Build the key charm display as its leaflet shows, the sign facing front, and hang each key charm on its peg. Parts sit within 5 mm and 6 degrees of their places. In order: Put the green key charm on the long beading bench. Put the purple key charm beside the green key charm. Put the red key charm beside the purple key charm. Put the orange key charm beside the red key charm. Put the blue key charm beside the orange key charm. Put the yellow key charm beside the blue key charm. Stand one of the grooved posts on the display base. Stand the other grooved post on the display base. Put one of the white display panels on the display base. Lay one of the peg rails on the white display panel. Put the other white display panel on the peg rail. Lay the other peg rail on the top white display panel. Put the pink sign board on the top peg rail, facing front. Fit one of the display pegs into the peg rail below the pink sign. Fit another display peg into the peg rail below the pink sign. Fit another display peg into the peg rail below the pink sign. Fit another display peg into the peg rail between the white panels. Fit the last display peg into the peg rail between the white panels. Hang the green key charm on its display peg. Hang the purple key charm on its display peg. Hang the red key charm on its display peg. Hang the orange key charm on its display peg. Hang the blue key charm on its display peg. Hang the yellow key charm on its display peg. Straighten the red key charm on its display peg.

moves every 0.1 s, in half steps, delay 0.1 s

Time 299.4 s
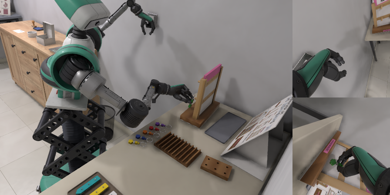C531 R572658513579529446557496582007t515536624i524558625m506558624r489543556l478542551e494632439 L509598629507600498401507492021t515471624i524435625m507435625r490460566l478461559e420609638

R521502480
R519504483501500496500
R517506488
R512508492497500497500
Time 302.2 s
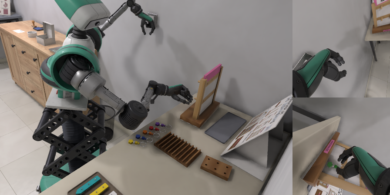C531 R567657513580533449555495583019t515530624i524564625m506564625r490541566l479539559e493632435 L509598629507600498401507492021t515471624i524435625m507435625r490460566l478461559e420609638

R452498472518490540500
R452500460524488549500
R453502451526486555500
R454504448527486558500
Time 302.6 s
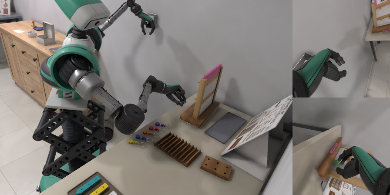C531 R557659506568563463549499587019t515530624i524564625m506564625r490541566l479539559e489627421 L509598629507600498401507492021t515471624i524435625m507435625r490460566l478461559e420609638

R455506446527486558500
R455506446527486558500
R455506446528486560500
R456506448530486560500
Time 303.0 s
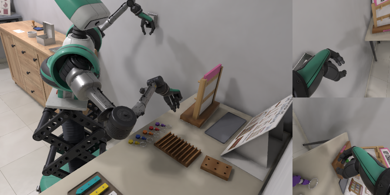C531 R546661496540590482540501592019t515530624i524564625m506564625r490541566l479539559e482619407 L509598629508600498401507492021t515471624i524435625m507435625r490460566l478461559e420609638

R458508447530486560500
R460512448528486556500
R467518454524488551500
R472526463519490542500
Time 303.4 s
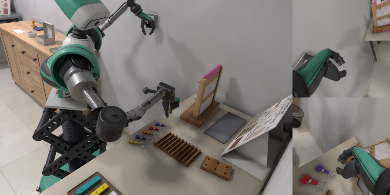C531 R537664487504600501531497595019t515530624i524564625m506564625r490541566l479539559e475615399 L509598629508600498401507492021t515471624i524435625m507435625r490460566l478461559e420609638

R480530473515492531500
R486530484510496522500
R495526491506498511500
R499518496
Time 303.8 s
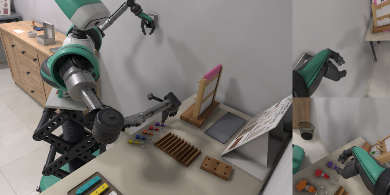C531 R533670483488599509527495596019t515530624i524564625m506564625r490541566l479539559e474617399 L509598629507600498401507492021t515471624i524435625m507435625r490460566l478461559e420609638

Re502496499
R498502501
hold
hold
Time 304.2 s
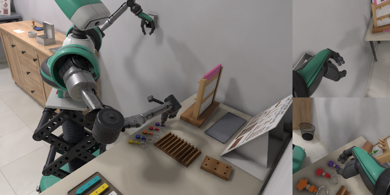C531 R533671483488599509527494596019t515530624i524564625m506564625r490541566l479539559e474617399 L509598629507600498401507492021t515471624i524435625m507435625r490460566l478461559e420609638

R500506500498500501500
R501512502496500501500
R499522503
R499528503497500499500
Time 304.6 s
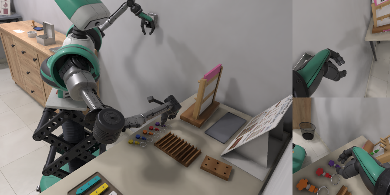C531 R533673483487599508527496596019t515530624i524564625m506564625r490541566l479539559e474618400 L509598629507600498401507492021t515471624i524435625m507435625r490460566l478461559e420609638

R500524500
R500514500
hold
hold
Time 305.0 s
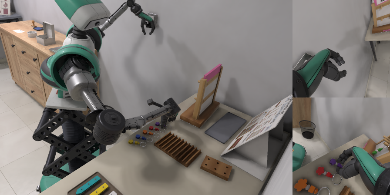C531 R533677483488599507527497596019t515530624i524564625m506564625r490541566l479539559e474619400 L509598629507600498401507492021t515471624i524435625m507435625r490460566l478461559e420609638

hold
Rt500504501i500495500m500496501
hold
Rt500505500i500494500m500495500
Rt500502499i500499499m500499499
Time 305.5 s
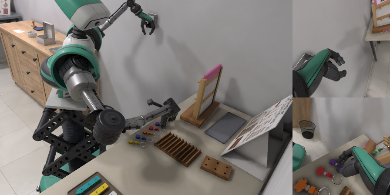C531 R533677484488599507527497596011t515533625i524559626m506560626r490541566l479539559e474619400 L509598629508600498401507492021t515471624i524435625m507435625r490460566l478461559e420609638

Rt500507498i499497499m500497499l500500499
Rt501511497i499495498m500495498r500500497l500500497
hold
Ri499494498r500500497
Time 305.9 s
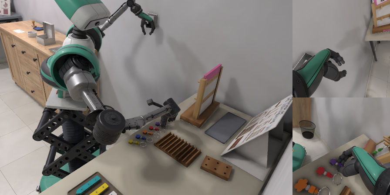C531 R533677484488599507527497596007t515536624i524558625m507559625r490541563l479539557e474619400 L509598629507600498401507492021t515471624i524435625m507435625r490460566l478461559e420609638

R500498500r500500497l501501498
R500496500t501509497m499495498l501501498
R501490502t501510497r500500497l501501498
R503482503497500499500r500501497l500500498
